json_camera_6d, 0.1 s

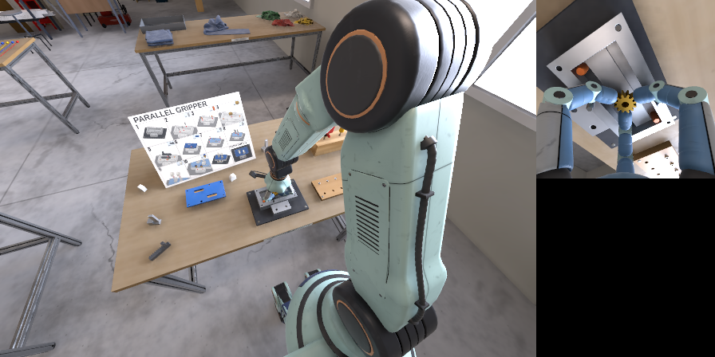R 30 60 725, -3 50 86, 66 -64 40, 22, tips 0 -20 133, 17 9 133, -16 9 132. Base. Camera 658, 0 -58 -81
{"arm": {"position": [0.030, 0.060, 0.725], "rotation": [-0.750, -0.583, 0.313, 0.661, -0.638, 0.396], "gripper": 0.022, "thumb": [0.000, -0.020, 0.133], "index": [0.017, 0.009, 0.133], "middle": [-0.016, 0.009, 0.132]}, "base": [0.000, 0.000, 0.000]}

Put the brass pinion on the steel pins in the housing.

{"arm": {"position": [0.030, 0.060, 0.724], "rotation": [-0.750, -0.583, 0.313, 0.661, -0.638, 0.396], "gripper": 0.026, "thumb": [0.000, -0.022, 0.132], "index": [0.020, 0.010, 0.133], "middle": [-0.018, 0.010, 0.132]}, "base": [0.000, 0.000, 0.000]}
